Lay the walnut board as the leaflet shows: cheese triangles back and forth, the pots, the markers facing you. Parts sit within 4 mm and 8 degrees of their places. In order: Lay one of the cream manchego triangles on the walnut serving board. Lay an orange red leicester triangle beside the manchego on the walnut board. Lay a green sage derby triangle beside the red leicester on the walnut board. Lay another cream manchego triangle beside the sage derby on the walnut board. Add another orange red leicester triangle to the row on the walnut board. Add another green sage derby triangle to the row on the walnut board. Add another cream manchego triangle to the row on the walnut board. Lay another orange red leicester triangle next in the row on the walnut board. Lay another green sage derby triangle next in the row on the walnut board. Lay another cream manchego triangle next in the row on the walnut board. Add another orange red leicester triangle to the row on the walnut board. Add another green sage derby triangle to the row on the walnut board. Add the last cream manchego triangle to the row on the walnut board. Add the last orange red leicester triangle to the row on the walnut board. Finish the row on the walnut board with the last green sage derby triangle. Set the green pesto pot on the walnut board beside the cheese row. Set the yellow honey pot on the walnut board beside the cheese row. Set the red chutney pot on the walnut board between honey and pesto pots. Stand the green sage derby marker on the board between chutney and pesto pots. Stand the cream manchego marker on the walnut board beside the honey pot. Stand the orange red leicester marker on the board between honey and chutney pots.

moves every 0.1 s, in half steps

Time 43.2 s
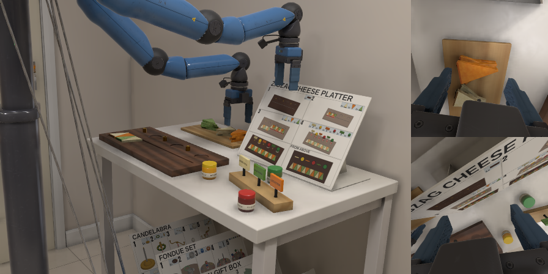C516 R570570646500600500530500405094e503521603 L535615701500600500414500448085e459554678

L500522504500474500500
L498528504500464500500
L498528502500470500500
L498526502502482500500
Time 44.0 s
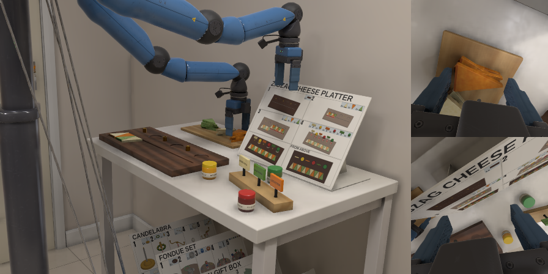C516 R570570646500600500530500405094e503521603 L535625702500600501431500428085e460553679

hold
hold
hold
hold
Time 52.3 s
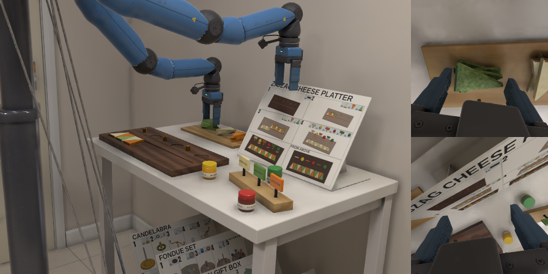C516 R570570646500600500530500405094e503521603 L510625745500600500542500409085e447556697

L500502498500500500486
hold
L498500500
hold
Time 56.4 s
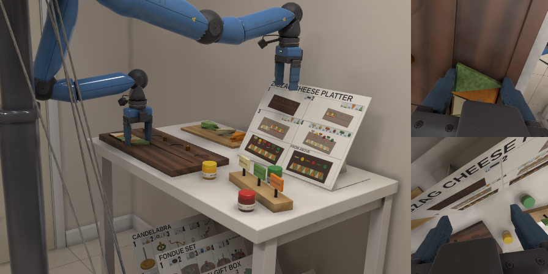C516 R570570646500600500530500405094e503521603 L443629675499600500420500440072e368574649

L500500500
hold
hold
L500496500
L500492500
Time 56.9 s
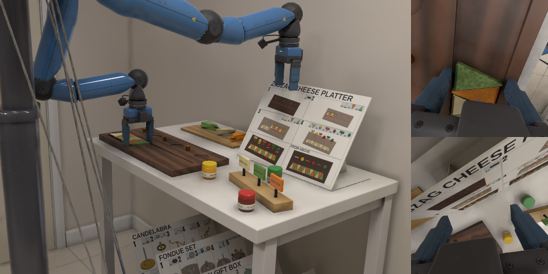C516 R570570646500600500530500405094e503521603 L443629675499600500420500440085e368574649

L504480504
L513470507
L533470520500498500500
L558478534
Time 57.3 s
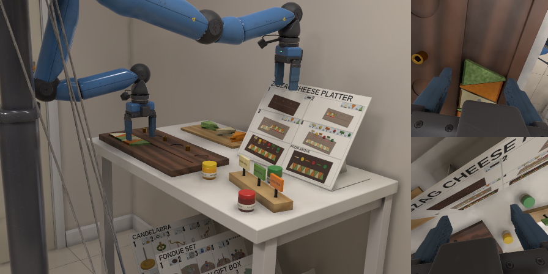C516 R570570646500600500530500405094e503521603 L447624677500600500420500439085e372575650

L583488548500498500500
L604494559500496500500
L615492566
L619484568500496500500
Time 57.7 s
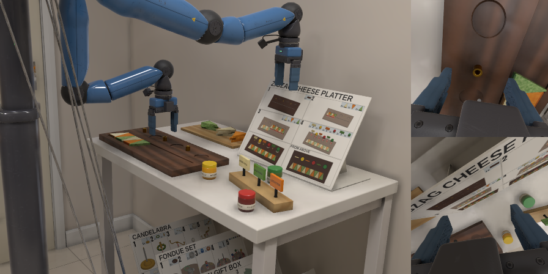C516 R570570646500600500530500405094e503521603 L468622689499600500422499438085e397580659

L619478568500496500500
L619474568502496500500
L619480568502496500500
L619488568502496498500
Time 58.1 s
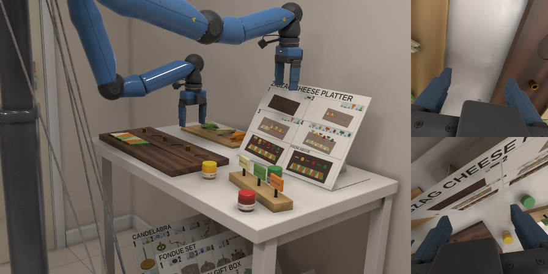C516 R570570646500600500530500405094e503521603 L495617705498600500424499435085e425575672

L615494568502496498500
L609498565500496498500
L592500552
L569500537502498498500
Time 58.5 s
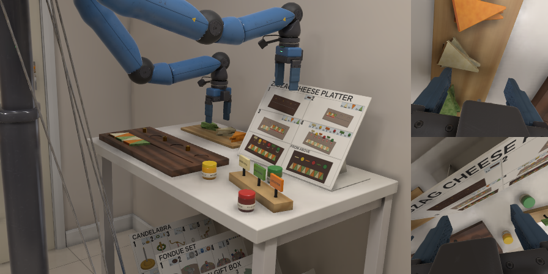C516 R570570646500600500530500405094e503521603 L518617718499600499425498434085e447562684

L540498523502498498500
L517498511
L504500502
hold
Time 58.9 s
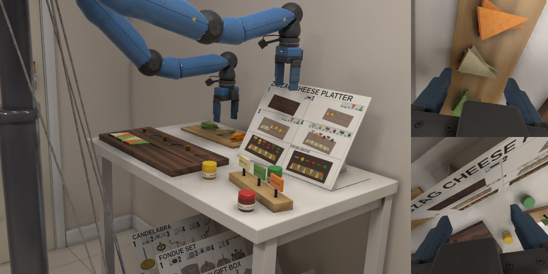C516 R570570646500600500530500405094e503521603 L524617722499600500426499433085e453557686

hold
L500500500
L500502500
L500508500500508500500
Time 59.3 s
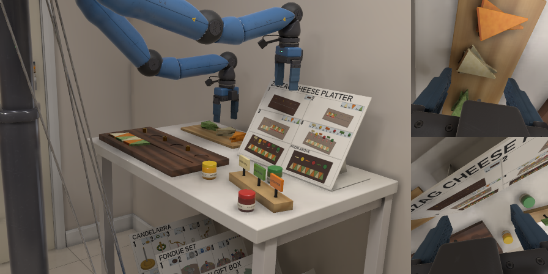C516 R570570646500600500530500405094e503521603 L524617722499600500426500433085e453557686

L500514500500518500500
L502522500500534500500
L502528500500546500500
L502530500502538498500
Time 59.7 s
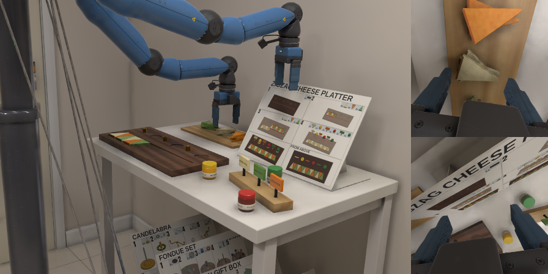C516 R570570646500600500530500405094e503521603 L525622722499600500412499453085e454556687

L500526500502524498500
L498522498500512500500
L500514500
L500508500
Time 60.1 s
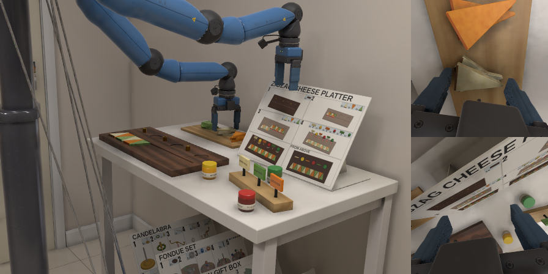C516 R570570646500600500530500405094e503521603 L525627722500600500407500463085e454556687

L500504500500500500486
hold
hold
hold
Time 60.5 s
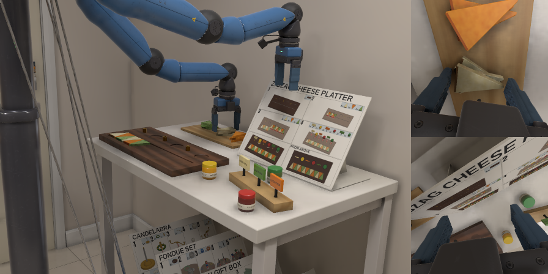C516 R570570646500600500530500405094e503521603 L525627722500600500407500463081e454556687

hold
hold
hold
L498494500
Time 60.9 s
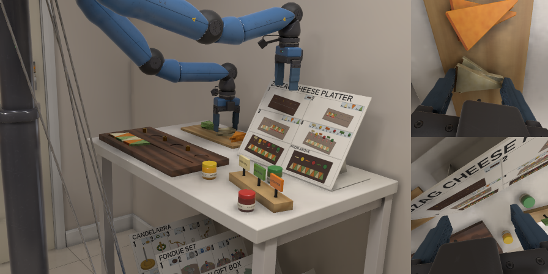C516 R570570646500600500530500405094e503521603 L525627722500600500407500463072e454556687

L498486498500498500500
L496476496500492500500
L489470493500486500500
L479476485500476500500
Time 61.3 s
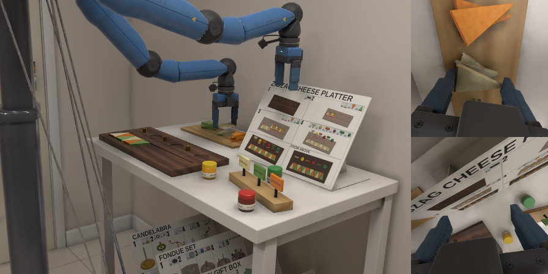C516 R570570646500600500530500405094e503520603 L523622721500600500410500455072e452558686

L468486478500462500500
L456496469500444500500
L445500462500430500500
L437500456500418500500
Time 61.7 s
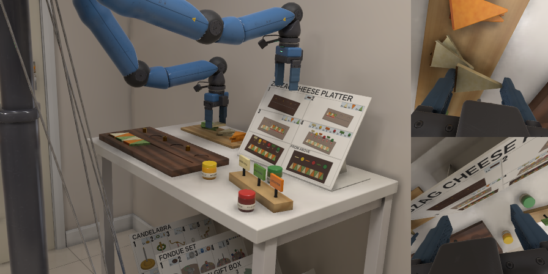C516 R570570646500600500530500405094e503520603 L513621713500600501440501420072e442566680

L429500451500408500500
L426500449498404500500
L424500447498404500500
L424500447500404502500
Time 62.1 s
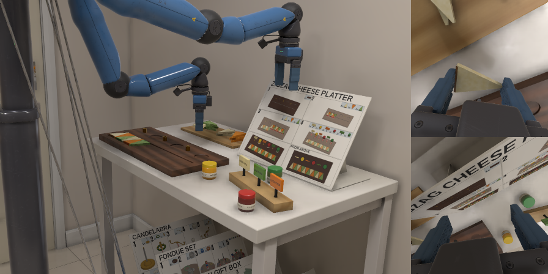C516 R570570646500600500530500405094e503520603 L496621702500600500508500400072e426575672

L424502447500402502500
L426502449498402500500
L426500449498404500500
L426500447498404500500
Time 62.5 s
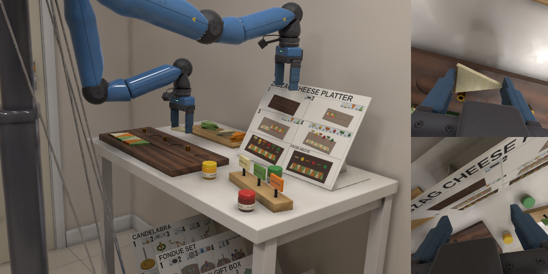C516 R570570646500600500530500405094e503520603 L480621691500600500573500432072e409579664

L424502447500402500500
L426504449500404500500
L426506449498404500500
L429508451498406500500
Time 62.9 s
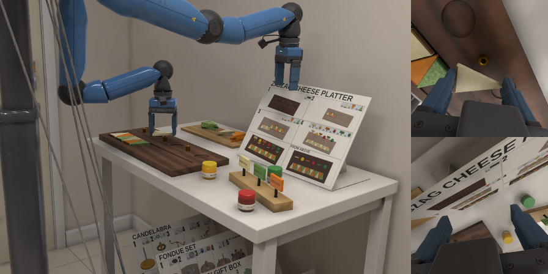C516 R570570646500600500530500405094e503520603 L463622679500600500600500499072e391579657

L435508454498412500500
L443508460498424500500
L452508465500436500500
L464506474500454502500
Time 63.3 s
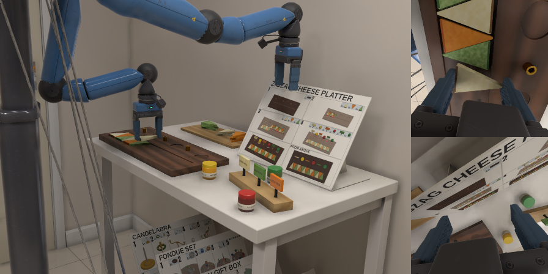C516 R570570646500600500530500405094e503520603 L452624671500600500586500551072e375576655

L477506484498470502500
L487504491498482500500
L494500496500492500500
L498500498500498500500
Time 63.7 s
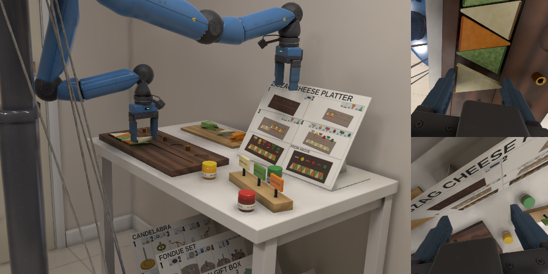C516 R570570646500600500530500405094e503520603 L449624669500600500580500561072e371575655

hold
hold
hold
L498506500
L498514502502500500500
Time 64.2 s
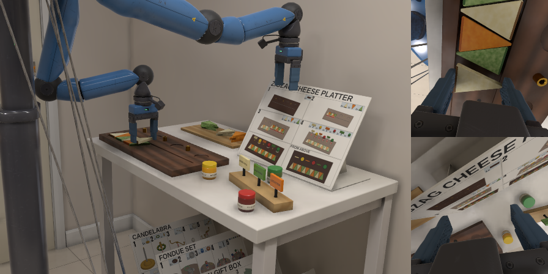C516 R570570646500600500530500405094e503521603 L449625669500600500580500561072e371575654

L498516502
L500516500
L498514500
L496510502
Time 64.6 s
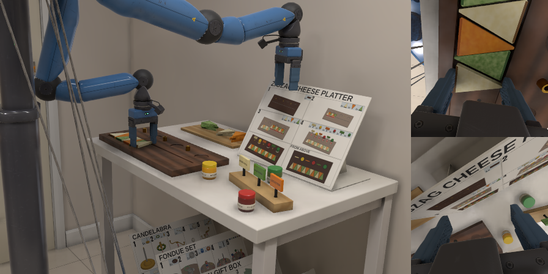C516 R570570646500600500530500405094e503521603 L449629669500600500580500561072e370575654

L496504502
L498502500500500500513
hold
hold
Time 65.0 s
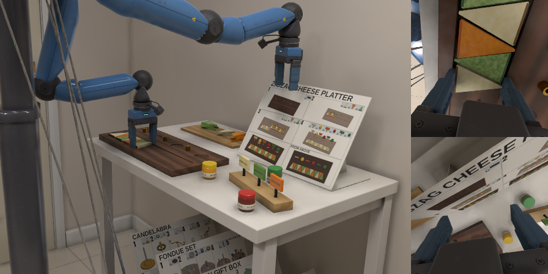C516 R570570646500600500530500405094e503521603 L448629669500600500580500561076e370575654

hold
hold
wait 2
L500496500
L500492500
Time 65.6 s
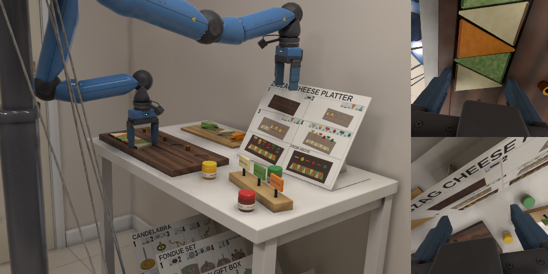C516 R570570646500600500530500405094e503521603 L448629670500600500580500561085e370575654

L504480502
L512470505
L535472514500498500500
L562478524500496500500
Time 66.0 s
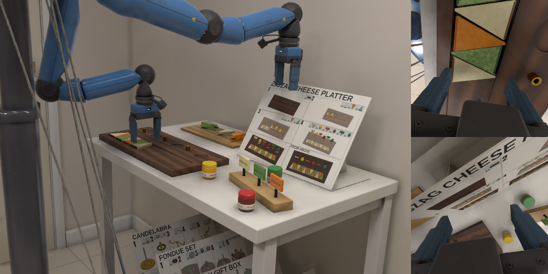C516 R570570646500600500530500405094e503521603 L452624671500600500579500561085e375576655

L591486536500494500500
L611494545500494500500
L624492548500494500500
L628486549500494500500
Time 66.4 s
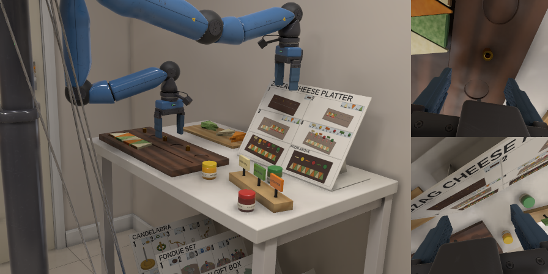C516 R570570646500600500530500405094e503521603 L475622680500600500576500565085e400580660

L626478550500494500500
L626474550500494500500
L626478550502494498500
L626488548502492498500
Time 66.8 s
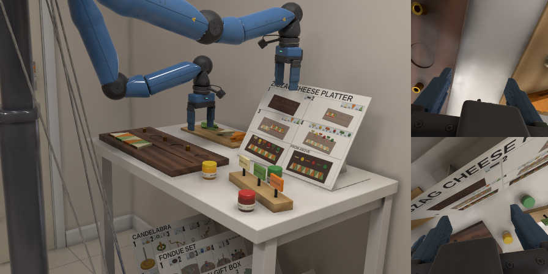C516 R570570646500600500530500405094e503521603 L503617691499600500573500568085e429574669

L624496548500492498500
L617498546500494498500
L597498538502496498500
L572498527502496498500
